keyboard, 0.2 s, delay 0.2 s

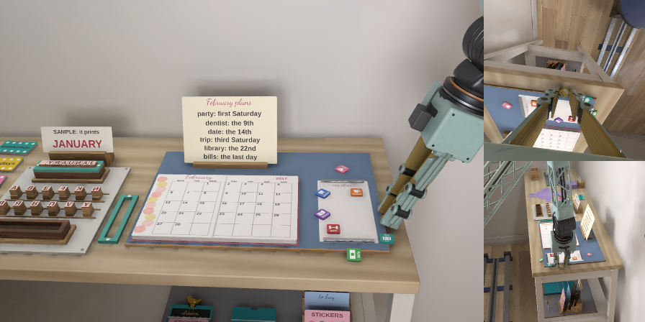R 252 593 780, -39 92 3, -10 -1 -99, 27. Base. Camera 622, -3 52 86, 100 5 0

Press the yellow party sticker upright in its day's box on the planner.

> a12 r19 w5 i3 q7 l1 x6
